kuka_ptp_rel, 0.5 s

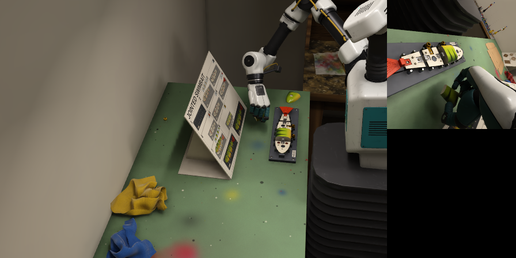R joints -43 130 107 -8 45 31, 385 -243 41, 17 10 -98, -49 87 0, 18, tips 17 24 107, 18 68 108, 7 44 68, -10 42 59, -22 41 54. Torso joints 270. Base. Camera 265 1283 1226, 19 -76 -63, -98 -20 -5

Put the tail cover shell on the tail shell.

PTP_REL {A1 4.91, A2 0.97, A3 2.08, A4 -11.15, A5 11.48, A6 -6.97}
GRIP(14.9)
